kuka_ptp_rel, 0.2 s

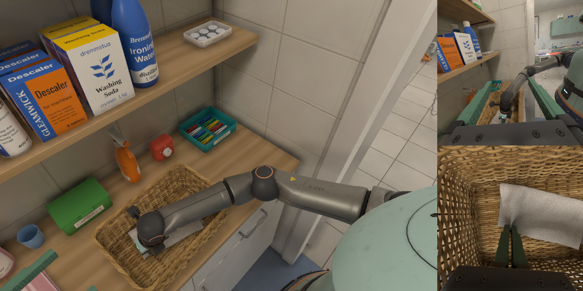R joints 77 -11 -92 55 -114 76 76, 516 100 920, 26 2 -97, -12 -99 -5, 4. L joints 35 51 15 102 -48 87 -37, 388 257 1314, 19 -98 -7, -98 -18 -4, 80. Torso joints 414. Camera 141 200 1725, 48 -49 -73, -72 -69 -1

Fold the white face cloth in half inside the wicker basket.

R: PTP_REL {A1 -0.43, A2 4.29, A3 1.52, A4 5.40, A5 0.21, A6 -3.05, A7 -0.16}
R: GRIP(0.0)
L: PTP_REL {A1 -0.03, A2 0.01, A3 0.05, A4 -0.01, A5 0.02, A6 0.02, A7 -0.01}
